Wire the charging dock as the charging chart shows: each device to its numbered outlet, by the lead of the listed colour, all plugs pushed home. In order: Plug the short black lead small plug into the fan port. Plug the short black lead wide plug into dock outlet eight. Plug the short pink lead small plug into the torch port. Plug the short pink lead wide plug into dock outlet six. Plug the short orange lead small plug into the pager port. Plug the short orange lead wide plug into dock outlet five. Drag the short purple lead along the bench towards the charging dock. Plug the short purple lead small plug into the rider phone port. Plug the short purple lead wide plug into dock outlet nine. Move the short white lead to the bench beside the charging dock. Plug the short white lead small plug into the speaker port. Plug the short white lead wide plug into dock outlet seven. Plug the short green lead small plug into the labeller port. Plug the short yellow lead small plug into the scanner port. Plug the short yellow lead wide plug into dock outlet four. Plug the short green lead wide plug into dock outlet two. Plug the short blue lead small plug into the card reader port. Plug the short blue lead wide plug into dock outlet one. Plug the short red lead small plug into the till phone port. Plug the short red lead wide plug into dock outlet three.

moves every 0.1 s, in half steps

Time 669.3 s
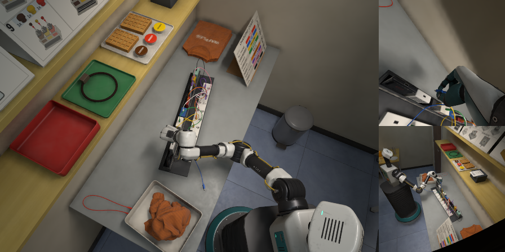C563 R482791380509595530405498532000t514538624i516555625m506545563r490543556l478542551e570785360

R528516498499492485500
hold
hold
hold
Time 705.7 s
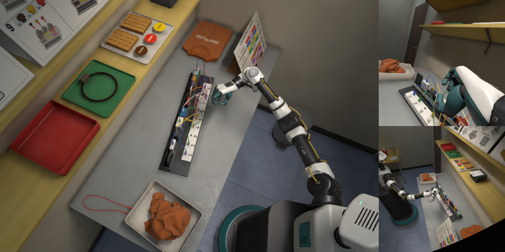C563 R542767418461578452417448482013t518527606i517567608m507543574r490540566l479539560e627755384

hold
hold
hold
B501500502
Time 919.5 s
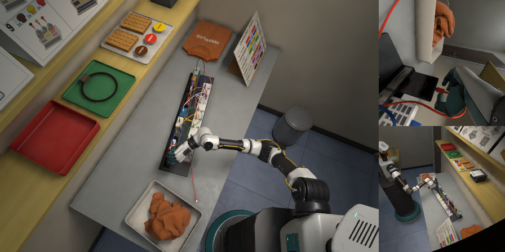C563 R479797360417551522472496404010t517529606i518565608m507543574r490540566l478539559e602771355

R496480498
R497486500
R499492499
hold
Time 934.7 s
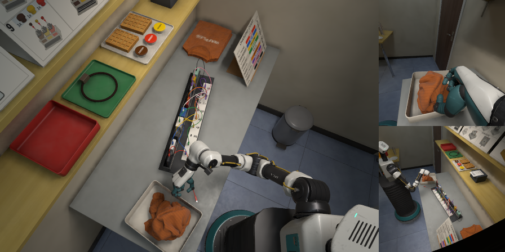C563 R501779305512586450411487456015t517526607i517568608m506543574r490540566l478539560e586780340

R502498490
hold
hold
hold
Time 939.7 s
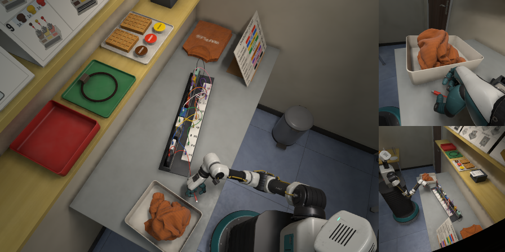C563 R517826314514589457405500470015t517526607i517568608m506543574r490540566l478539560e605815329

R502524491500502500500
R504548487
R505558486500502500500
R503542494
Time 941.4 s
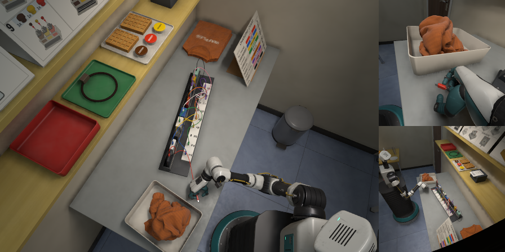C563 R521837314513589456404500471015t517526607i517568608m506543574r490540566l478539560e612817327

hold
hold
hold
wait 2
R500498500
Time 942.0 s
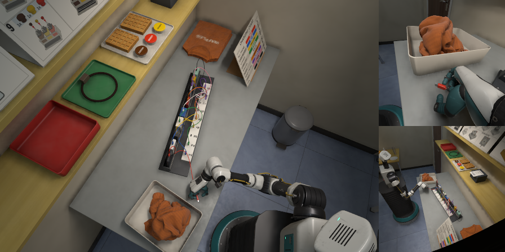C563 R521837314513589456404500471015t517526607i517568608m506543574r490540566l478539560e612817327

hold
hold
hold
R506496500
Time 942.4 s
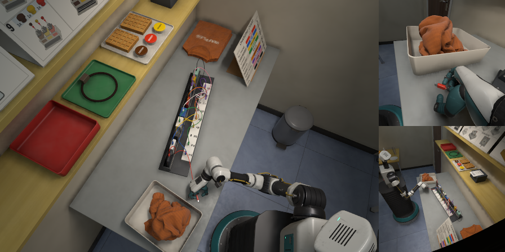C563 R521837314513589456404500471015t517526607i517568608m506543574r490540566l478539560e612817327

R510494501
R513492501
R511492499
R511496499
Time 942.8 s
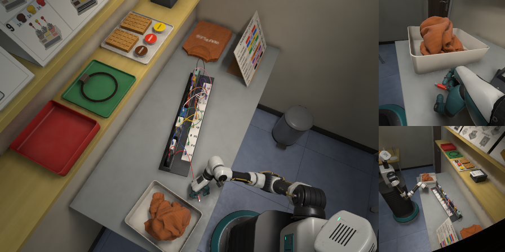C563 R523836314513589457404500471015t517526607i517568608m506543574r490540566l478539560e614817329

R513498501
R513498501
R510496501
hold
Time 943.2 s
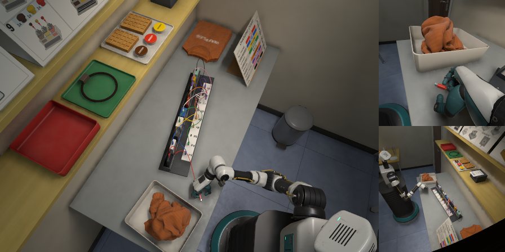C563 R525836315513589457404500471015t517526607i517568608m506543574r490540566l478539560e617816331

hold
hold
hold
hold
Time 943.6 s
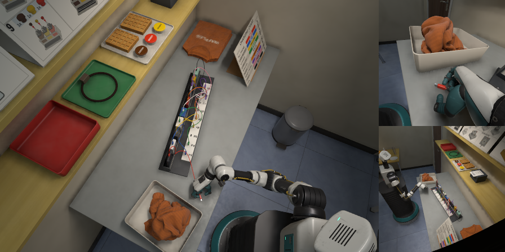C563 R525836315513589456404500471015t517526607i517568608m506543574r490540566l478539560e617816331

hold
hold
hold
hold
R501484499t498488502i498511502
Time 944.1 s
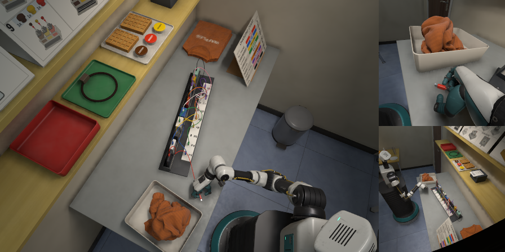C563 R525836315513589456404500471015t517526607i517568608m506543574r490540566l478539560e617816331

R501470499t498488503i498512503
R506464500t498489503
R509466502
R513478506
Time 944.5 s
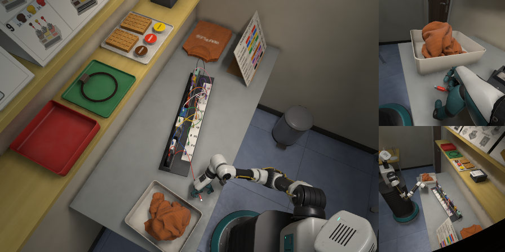C563 R526831315513589457404500471034t515513610i515580611m506543574r490540566l478539560e617814334

R517488508
R522498509
R519498509
R512498505
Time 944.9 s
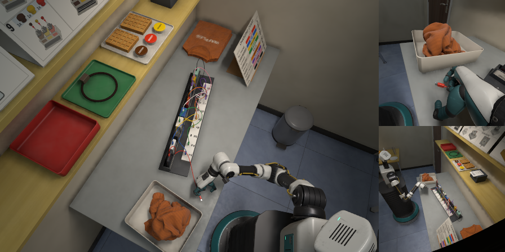C563 R529829318513589457404500471034t515513610i515580611m506543574r490540566l478539560e622811340

hold
hold
R500496497
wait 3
Ri503497502
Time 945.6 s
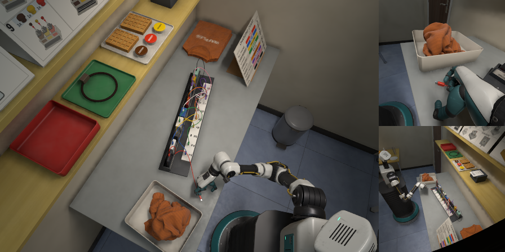C563 R530829318513589456404500471034t515513610i515580611m506543574r490540566l478539560e623810341

hold
hold
Ri502497502
Ri502497502
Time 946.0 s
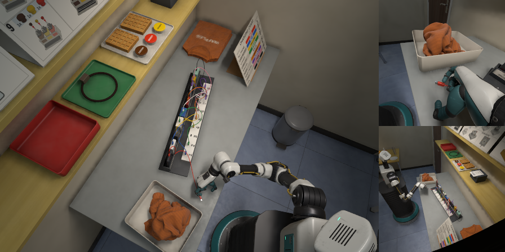C563 R530829318513589456404500471033t515513610i519577613m506543574r490540566l478539560e623810341

Ri502497502
Ri502496502
hold
Ri501496501
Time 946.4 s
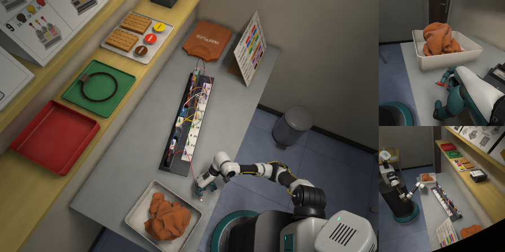C563 R530829318513589456404500471030t515513610i521573616m506543574r490540566l478539560e623810341

Ri500496501
hold
Ri499496501
hold
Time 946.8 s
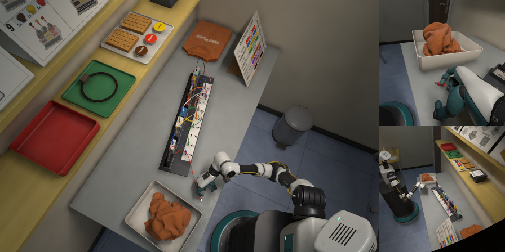C563 R530829318513589456404500471028t515513610i521569617m506543574r490540566l478539560e623810341

R498500496i500498501
R493506493i500500501
R491510492i500501501
R490512493i500501501
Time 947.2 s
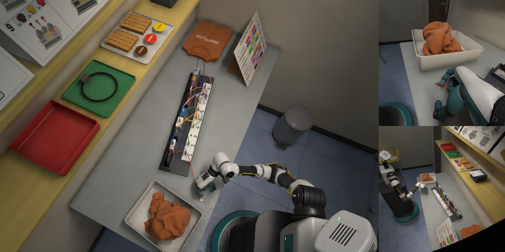C563 R529831317513589456404500471028t515513610i521567618m506543574r490540566l478539560e621812339

R494512495i500501501
R497510497i500501501
R500506497i500501501
R501504499
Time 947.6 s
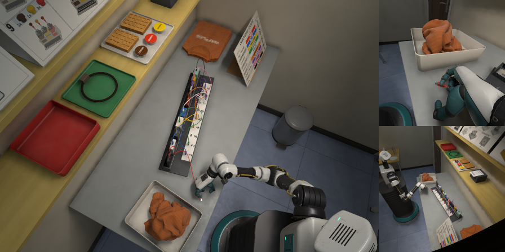C563 R528833317513589456404500471028t515513610i521567619m506543574r490540566l478539560e620813336

R501504499
R501504499
Ri500503502
R500504497501500499500i499504502
Ri499505502
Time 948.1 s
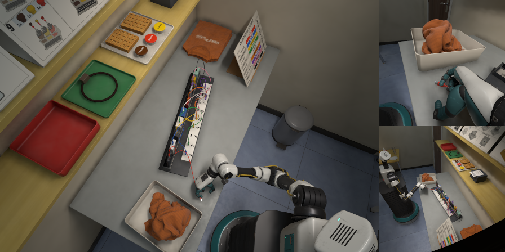C563 R528833317513589456404499471027t515513610i521566619m506543574r490540566l478539560e620813336

Ri499507502
R501504499i499508502
Ri500508502
hold
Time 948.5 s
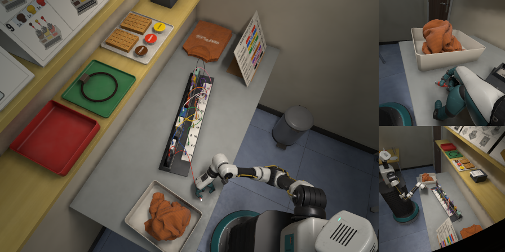C563 R528833317512589456404499471027t515513610i521567619m506543574r490540566l478539560e621813336

Ri501508502
R497502497
R494500495
R491500495
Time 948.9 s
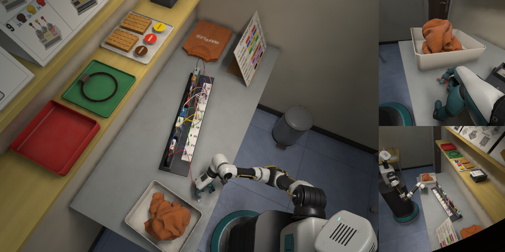C563 R527833316513589457404500471031t515513610i521574621m506543574r490540566l478539560e620814336

R490498493i500501501
R490496496i499498501
R491498495
R491500495i500499501
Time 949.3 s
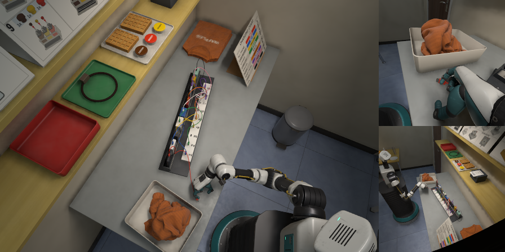C563 R525834316513589457404500471030t515513610i521572622m506543574r490540566l478539560e617815333

R490502493i500501501
R488502495
R490502496i500502501
hold
